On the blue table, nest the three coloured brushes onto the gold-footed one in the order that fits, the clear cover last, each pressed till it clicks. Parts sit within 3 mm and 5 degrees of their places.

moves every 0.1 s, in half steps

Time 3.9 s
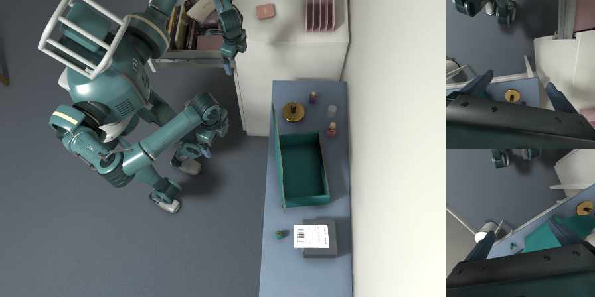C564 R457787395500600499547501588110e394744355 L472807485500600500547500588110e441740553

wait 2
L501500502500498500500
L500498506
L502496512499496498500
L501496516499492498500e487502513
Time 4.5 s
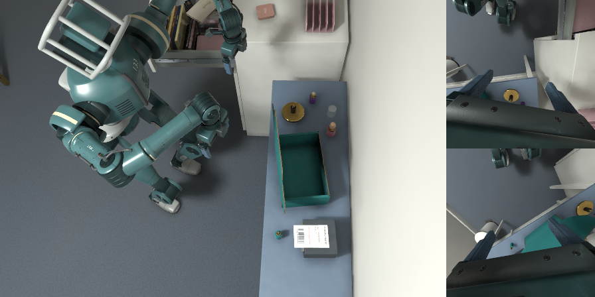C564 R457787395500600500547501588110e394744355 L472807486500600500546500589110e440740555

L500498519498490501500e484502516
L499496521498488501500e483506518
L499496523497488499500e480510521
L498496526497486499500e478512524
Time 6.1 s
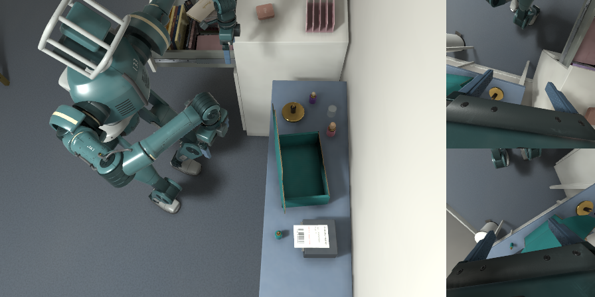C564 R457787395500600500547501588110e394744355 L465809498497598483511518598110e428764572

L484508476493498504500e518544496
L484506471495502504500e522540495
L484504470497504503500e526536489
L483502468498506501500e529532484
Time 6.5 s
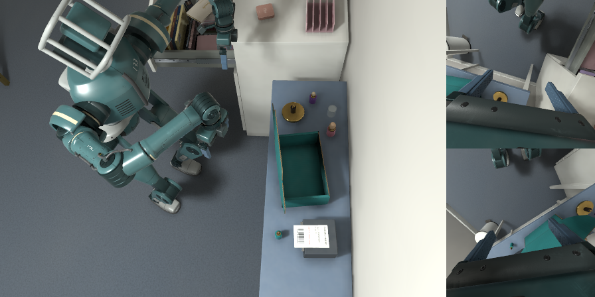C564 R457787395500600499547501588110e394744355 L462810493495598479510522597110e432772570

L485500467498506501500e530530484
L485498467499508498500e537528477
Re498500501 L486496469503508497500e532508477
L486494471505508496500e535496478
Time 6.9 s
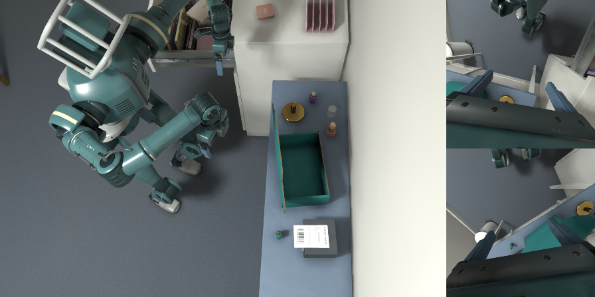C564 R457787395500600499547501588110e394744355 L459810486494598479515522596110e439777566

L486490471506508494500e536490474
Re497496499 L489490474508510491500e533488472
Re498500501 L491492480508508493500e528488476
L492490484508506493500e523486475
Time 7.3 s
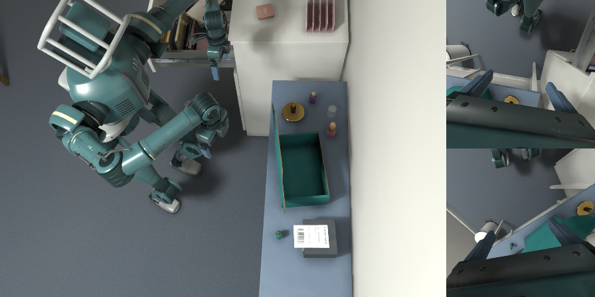C564 R457787395500600499547501588110e394744355 L456809481498599484522516596110e446775561

L494490487508506491500e522484476
L494492489508506491500e518482479
L497492492508504491500e515480482
L498492494508504491500e513480483
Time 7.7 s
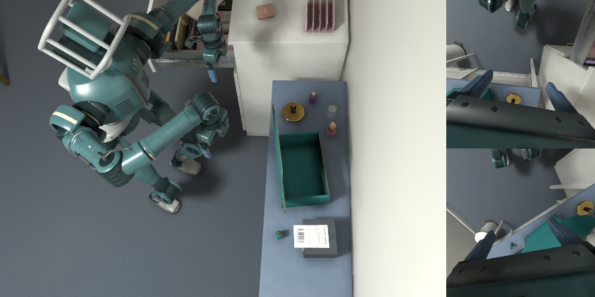C564 R457787395500600499547501588110e394744355 L455807479503599490527509596110e450771556

L499492496508502491500e511480488
L499494496508502493500e512482485
L499494498506502494500
L500496500504502494500
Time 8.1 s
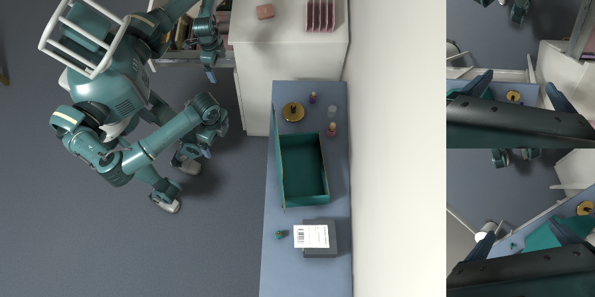C564 R457787395500600499547501588110e394744355 L455806478509599495529502596110e452768553

L500496500503500497500e503488495
Le499486498
L500498500502500499500
hold
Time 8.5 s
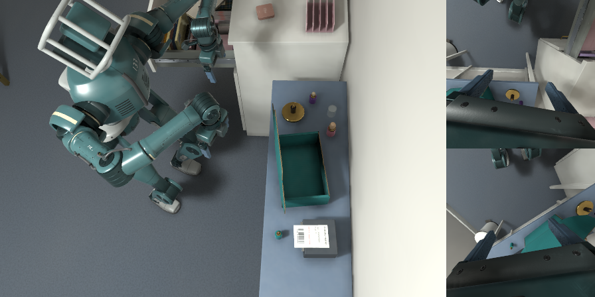C564 R457787395500600499547501588110e394744355 L455805478510599497529500596110e453766553

hold
hold
B502499500
B507494502
B516488503
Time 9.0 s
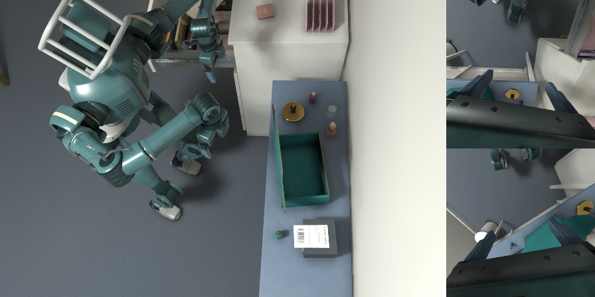C564 R457787394500600499547501588110e394744354 L455805478511599497529500596110e453766552

B525481505
L503500495500500500500 B532476507
B538471508
L500500500 B542468509
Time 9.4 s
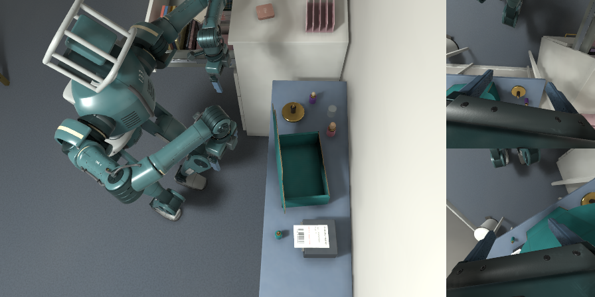C564 R465787381500600499546501589110e403744341 L462805465511599497527500596110e458766539

B546465509
B547464510
B547465510
B545467510
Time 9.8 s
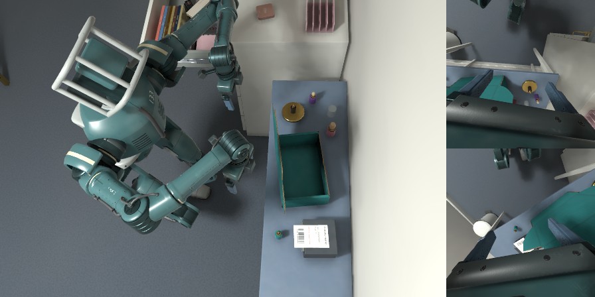C564 R478787362500600499543501590110e417744320 L472805445511599497524500597110e466766520

B541469509
B536472507
B530477506
B522483505
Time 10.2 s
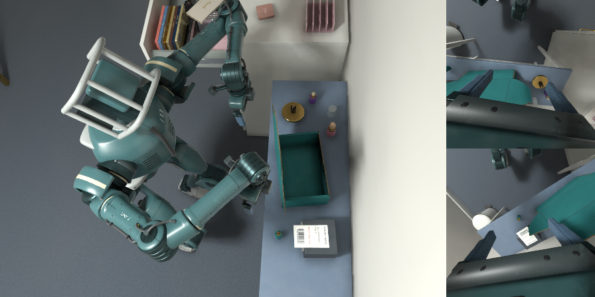C564 R489787347500600500541500591110e428744303 L481805430511599498522500598110e473766505

B514490503
hold
hold
hold
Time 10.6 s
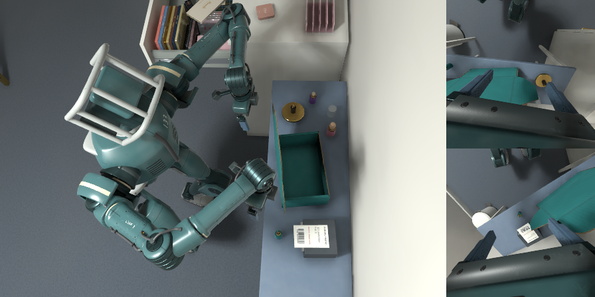C564 R491787344500600500541501591110e431744300 L483805427511599498522500598110e475766501

hold
hold
R502494493499500494500 L493504481500498498460
R505484486495500489500 L485506456499496494460
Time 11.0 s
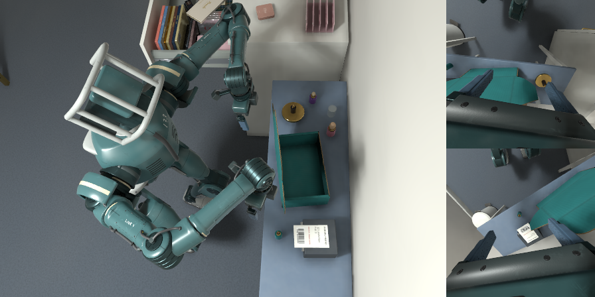C564 R491786344501600499541500591110e431743300 L482805426511599497521500598106e476765500

R510472473491500482500 L477510425500492490460
R515462461489500474500 L470512402499488486460
R516456457488500470500 L467512391496488484466
R516456455487500470500 L466510389496488484500e553462357
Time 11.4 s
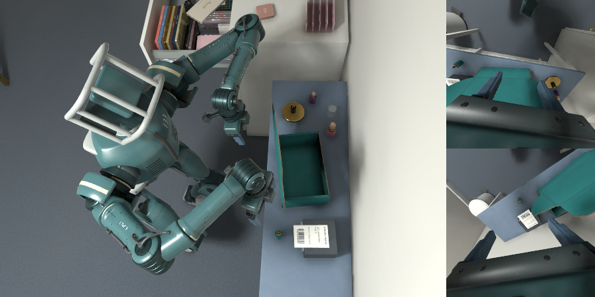C564 R494779337518598492541500591110e425740296 L476807407520598498514499599070e489760479

R516456457487500470500 L467510391497486486500e535458349
R515456459487500470500 L469510390499488486500e520466347
R511466469490500478500 L471512390499488486500
R507476480494500485500 L473518391498488484500
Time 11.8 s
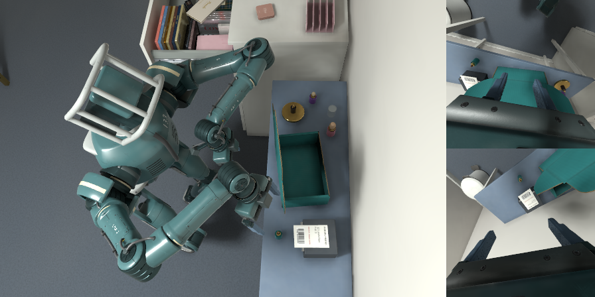C564 R497771328537591484540500591110e419737292 L470810384530595499505499600054e494753447

R504488491496500493500 L479526392498488484500
L490532391498488484500
L505540396498486482500
L521548402500486482500
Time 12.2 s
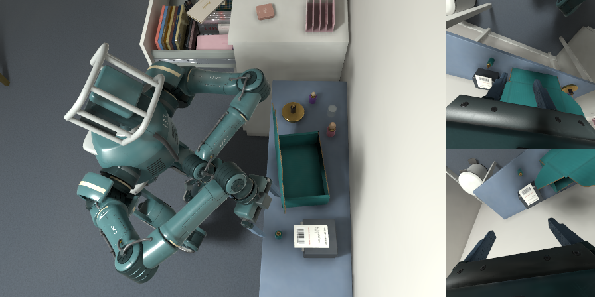C564 R497769327540590482540500591110e418736291 L467816361541591503495500600054e489754419

L538554410500486484500e467526417
L552558419501488485500e471532433
L567562428500492490500e477538448
L575564436500494492500
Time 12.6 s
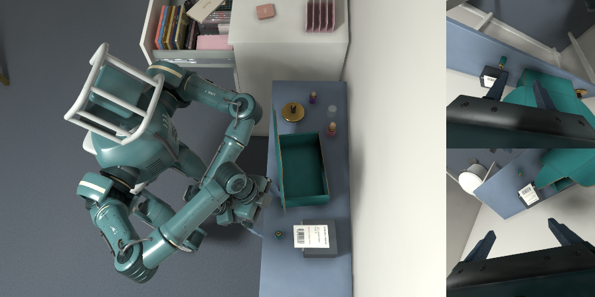C564 R497769327540590482540500591110e418736291 L477829344550586508486499599054e482761404

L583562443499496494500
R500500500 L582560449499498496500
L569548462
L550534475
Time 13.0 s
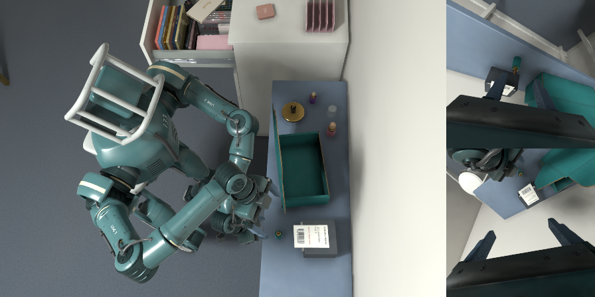C564 R498769327540590482540500591110e418736291 L492841333552585509483500599054e479771397

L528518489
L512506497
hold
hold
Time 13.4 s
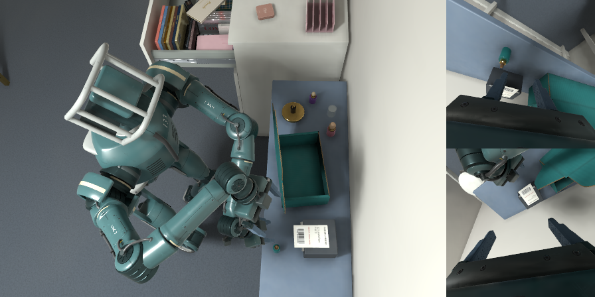C564 R497769327540590482540500591110e418736291 L495843332552585509483500599054e479773397

hold
L501502494499506504500
L501504485500512508500
L502508477499520515500
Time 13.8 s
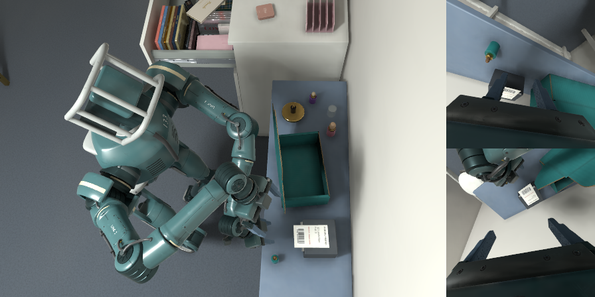C564 R497769327540590482540500591110e418736291 L495844331551586507486500599054e479773397

L503510468499528521500e502502501
L504510466500532525500e502506500
L502510465501532522500e500516498
L502516467501530520500
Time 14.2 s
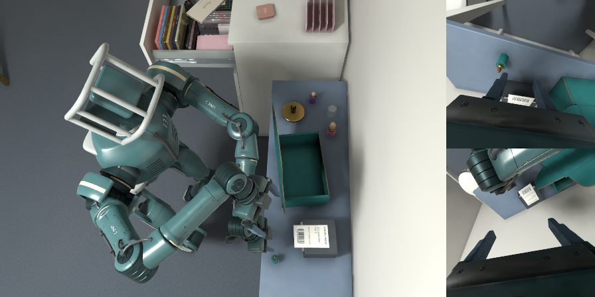C564 R497769327540590482540500591110e418736291 L496846323536593497509500600054e479775397

L505526472502526518500
L512544481503516514500
L515558486501508506500
L515560494500504502500
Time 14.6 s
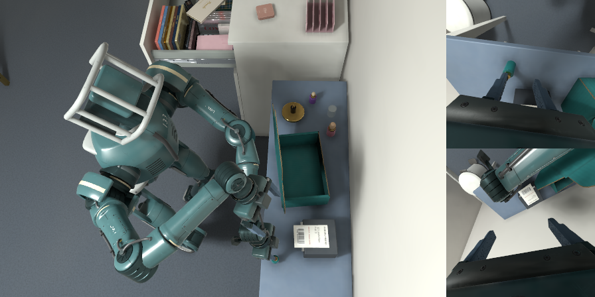C564 R497769327540590482540500591110e418736291 L498850318528596493521501598053e477781395

L515578502505502503460
L513580509509498504460
L504508499502500501500
L499506504507500504508
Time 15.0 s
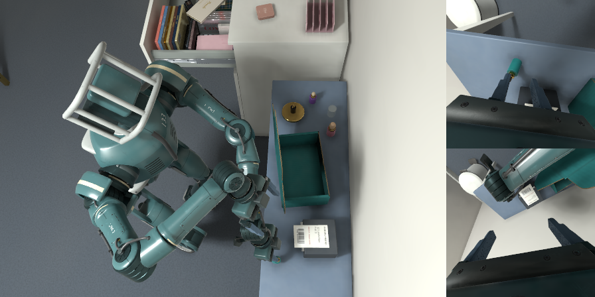C564 R497769328540590482540500591110e418736291 L500851316530594485524508597036e478782396

hold
L493510506
hold
L499508504
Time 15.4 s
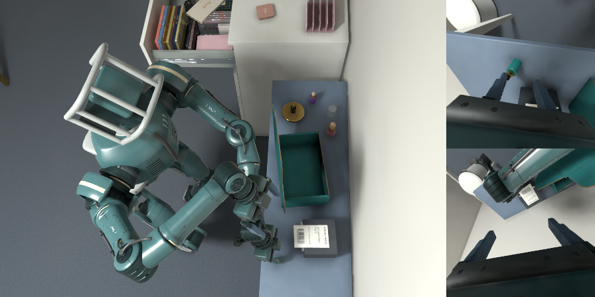C564 R497769327540590482540500591110e418736291 L500850315529595486524507597054e477782395

R502502500 L499506504
L499504504
L501502504
hold
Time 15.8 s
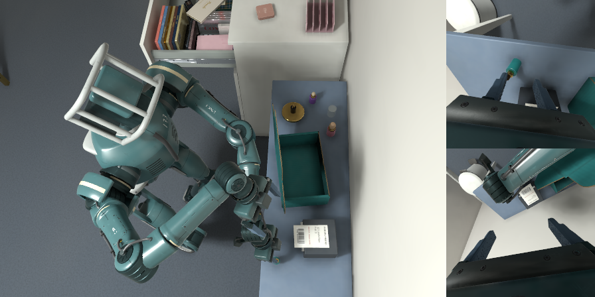C564 R497769327540590482540500591110e418736291 L500850315528595487524506597054e477782395

L499498504
L495492505504500499500
L493484506505502497500
L490482502507506494500
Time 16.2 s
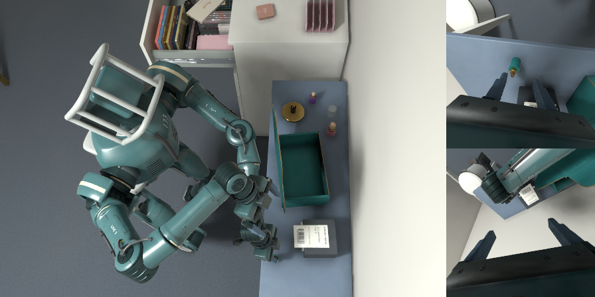C564 R498769327540590482540500591110e418736291 L499849316529595489524504597054e477781395

L485484499504510493500
L484488496504514491500
L484490496502518491500
L482494492500518492500e502486501
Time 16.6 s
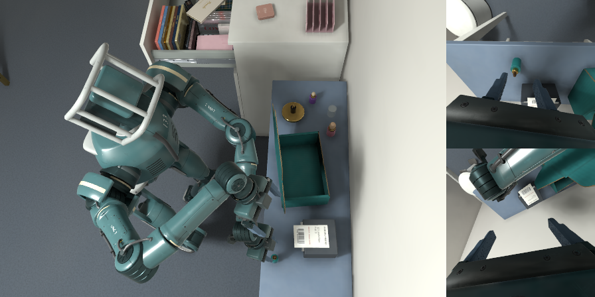C564 R497769327540590482540500591110e418736291 L496846316533594489534499594054e477778395

L484494494498516492500e503482505
L486494493496514493500
L491496496497510497500
hold
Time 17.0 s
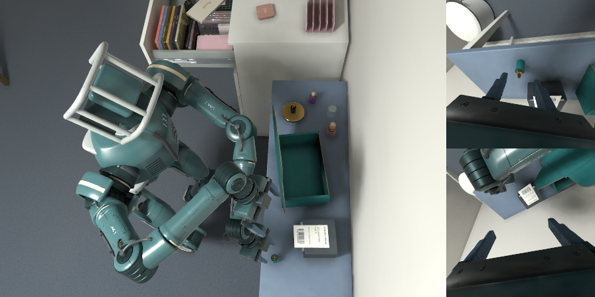C564 R497769327540590482540500591110e418736291 L493845314536592483543499590054e478776396

hold
hold
hold
L505516497500500498500
L513534493
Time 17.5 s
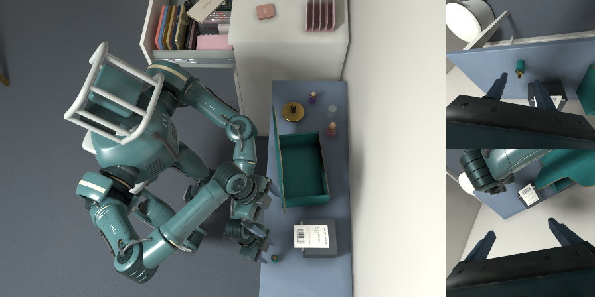C564 R497769327540590482540500591110e418736291 L493846314537591483543499590054e478776396

L520552489
L526560487498500500500
L522556488
L517542492
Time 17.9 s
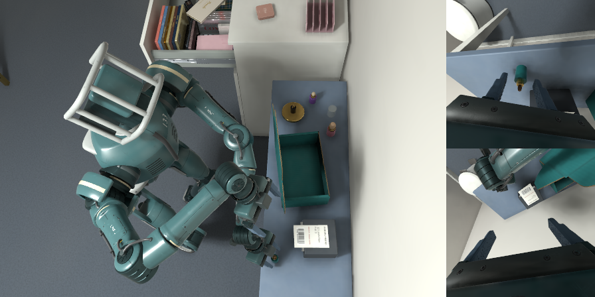C564 R498769327540590482540500591110e418736291 L498857312537591483543500590054e475785393

L509522496
hold
hold
L500500500500500498460
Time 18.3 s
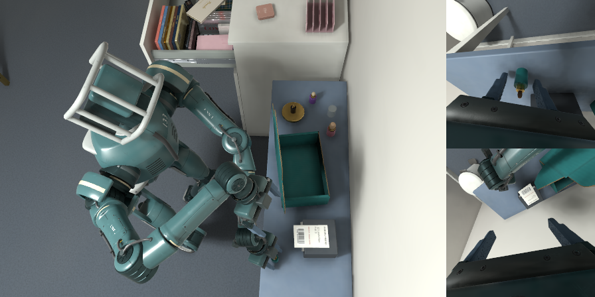C564 R497769327540590482540500591110e418736291 L499860311537591482544500590054e473787392

L500500500500500498460
L500500500500500500460
L500500500500500500460
L500500500500500500467
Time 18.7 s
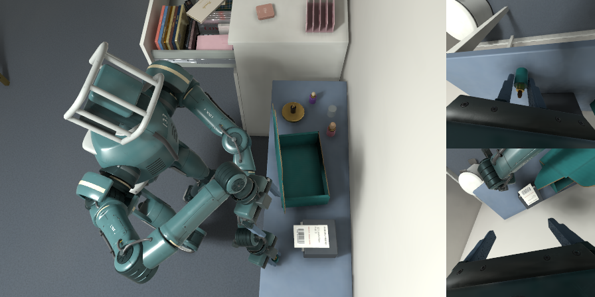C564 R497769327540590482540500591110e418736291 L499860311537591482544500590025e473787392

hold
hold
hold
L490482502
L479462505500500498500
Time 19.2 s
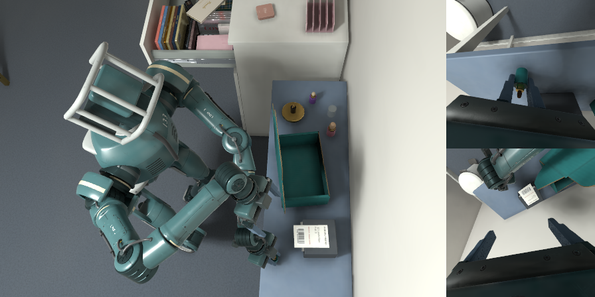C564 R498769327540590482540500591110e418736291 L498859311537591482544500590025e474786393

L462436513497500497500e527448516
L448422523497498497500e529432524
L442416539499498496500
L440418550499498496500
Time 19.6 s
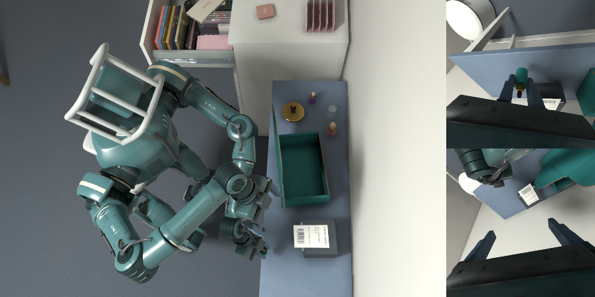C564 R498769327540590482540500591110e418736291 L489844316540590480543500590025e480774398

L446428565
L455432577500496500500
L468438588e529444561
L478442596502496501500
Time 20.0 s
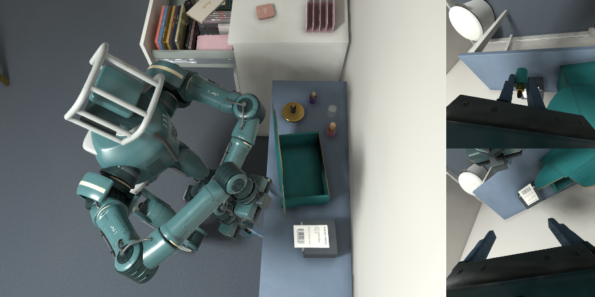C564 R497769327540590482540500591110e418736291 L479829331541589480542501591025e486762409

L490446599
L497450604503498503500
L501454605503498505500e523466595
L504458608e519470602
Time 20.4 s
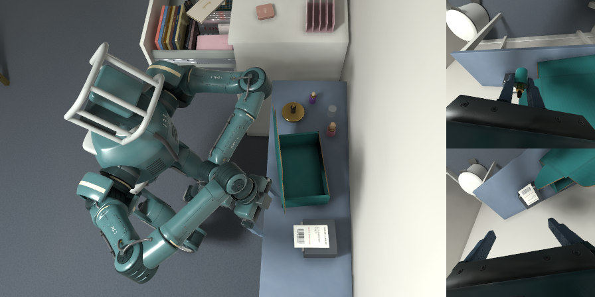C564 R498769327540590482540500591110e418736291 L478818353540590482541501591025e492754427

L508464609503498503500e514478608
L513470610503498505500e507484614
L517474611504498507500
L517474611504498507500
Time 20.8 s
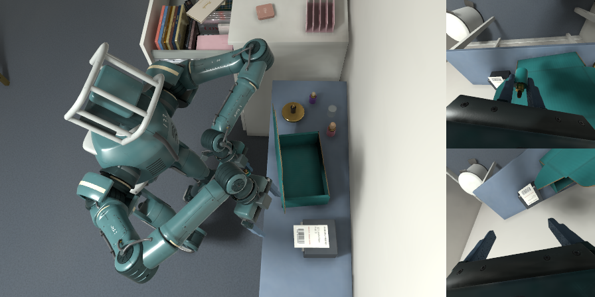C564 R497769327540590482540500591110e418736291 L480812372538591483540501592025e493750451

L519472611504498507500
L521470610504500509500
L523470610504500509500
L525468609504498507500e446518624
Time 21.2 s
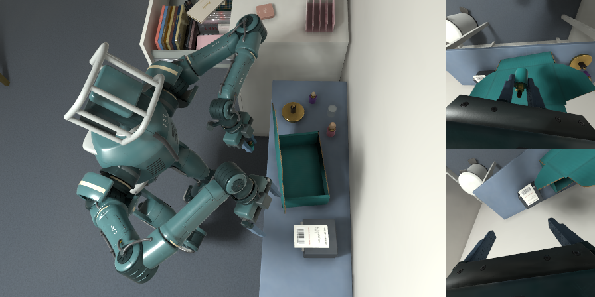C564 R498769327540590482540500591110e418736291 L484805398533593485540501592025e488753478

L523472610503498505500
L523476612503500505500
L523482612503500503500
L525486611
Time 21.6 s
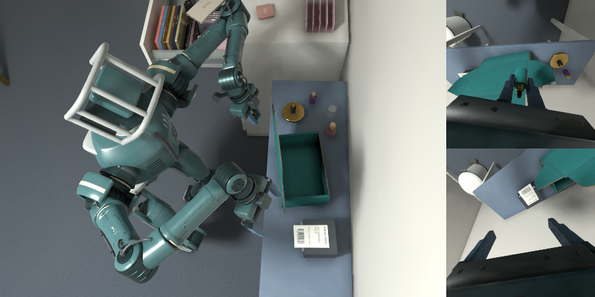C564 R497769327540590482540500591110e418736291 L489800421530594487539501592025e473761502

L529492610
L536498611500498500500
L546506604500498498500
L558514595499498496500
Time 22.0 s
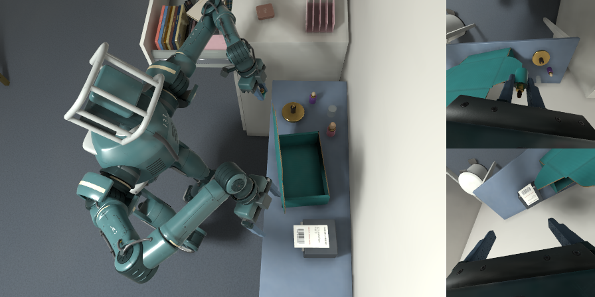C564 R497769327540590482540500591110e418736291 L497799444531594487538501592025e455773517

L574528576499496494500
L586542557499496494500
L587560536498498492500
L581574519498498492500
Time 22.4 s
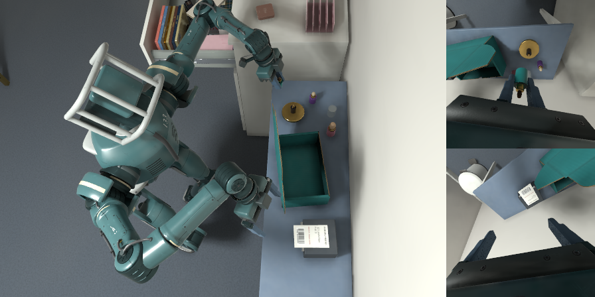C564 R497769327540590482540500591110e418736291 L513807457535593486537500593025e448777520

L567590506499498494500
L553600499499498494500
L536608497
L524608498
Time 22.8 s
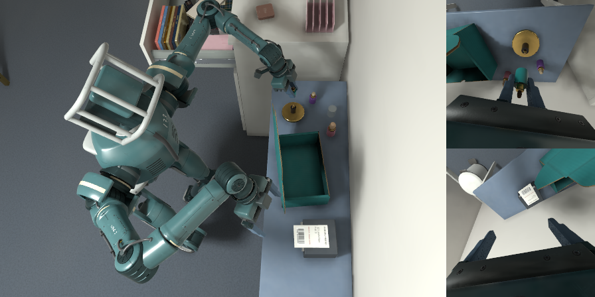C564 R497769327540590482540500591110e418736291 L525827458538591486535500594025e451776519

L512588497
L505562497
L501532498
hold
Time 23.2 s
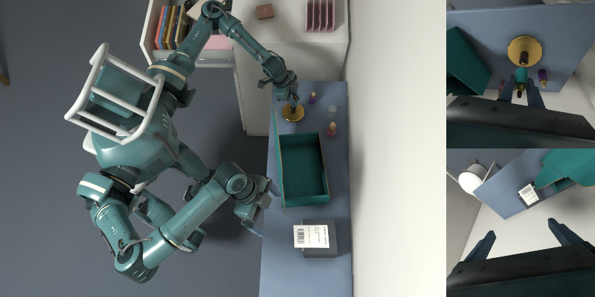C564 R497769327540590482540500591110e418736291 L526841458539591485535500594025e453777518

hold
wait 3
L500498498
hold
hold
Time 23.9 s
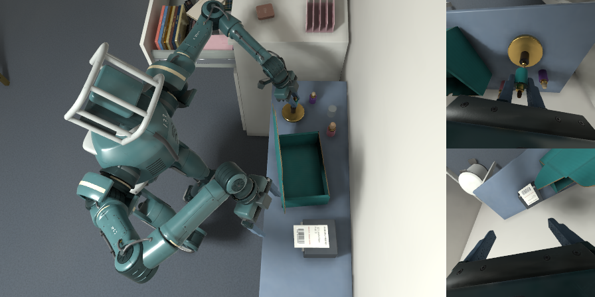C564 R497769327540590482540500591110e418736291 L526841458539591485535500594025e453777517

hold
L497510503
L493520506
L495524505
L499524502
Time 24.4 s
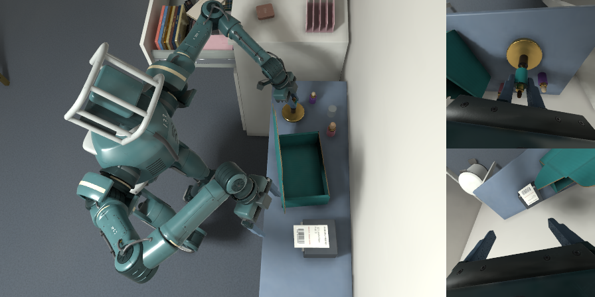C564 R497769327540590482540500591110e418736291 L525844458539591485535500594025e453777518

L500522500
L500520500
L502520500
L504522499
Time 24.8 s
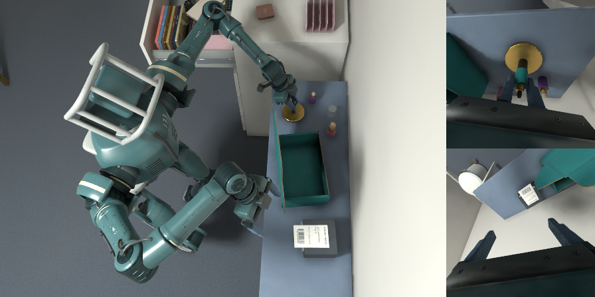C564 R497769327540590482540500591110e418736291 L526848458539591485535500594025e454777517

L506530499
L506534499
L506536499
L506534499
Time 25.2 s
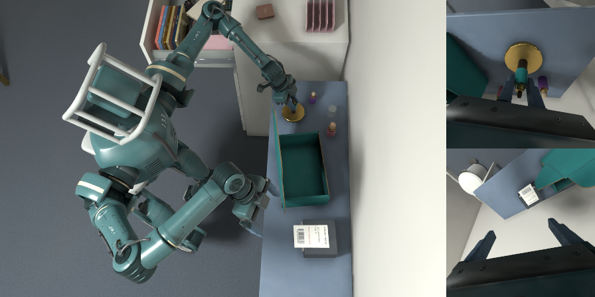C564 R496769327540590482540500591110e418736291 L526848458540590485535500594025e454777517

L502522500
L500508500
L500498500
L500492498
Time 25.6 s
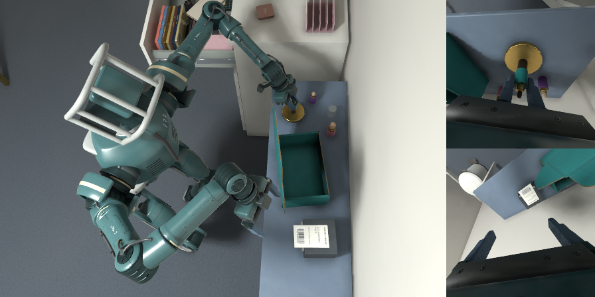C564 R498769327540590482541500591110e418736291 L526848458539591485535500594025e454777517

L500490498
hold
hold
L500492500
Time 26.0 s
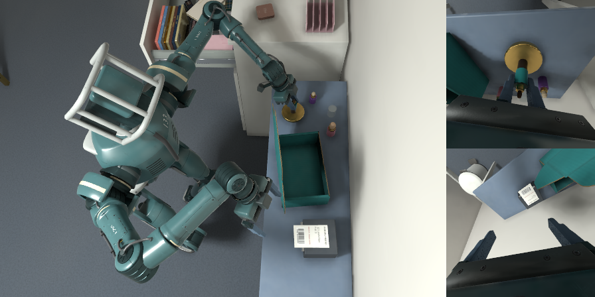C564 R498769327540590482540500591110e418736291 L526848458538591486535500594025e454777517

L500494500
L500500500
L500504500500498500529
L498502500
L496504501
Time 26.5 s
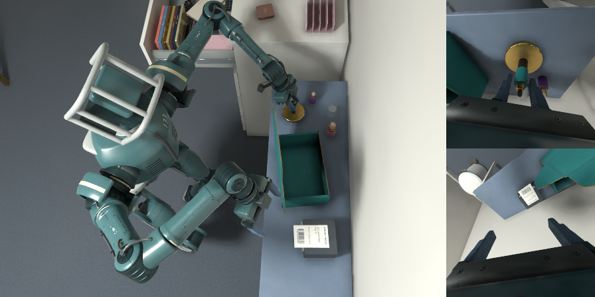C564 R497769327540590482540500591110e418736291 L526848458539591486535500594039e454777517

hold
hold
hold
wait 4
L500502502
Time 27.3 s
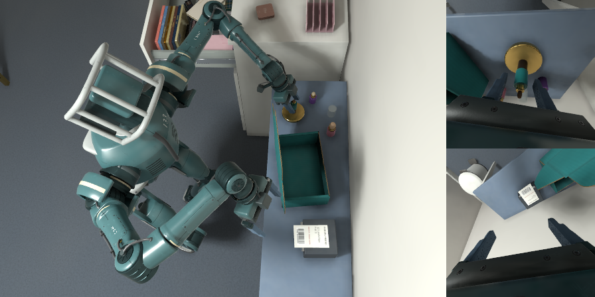C564 R497769327540590482540500591110e418736291 L525848458538591486535500594054e454777517

hold
hold
hold
L492480502501500504503
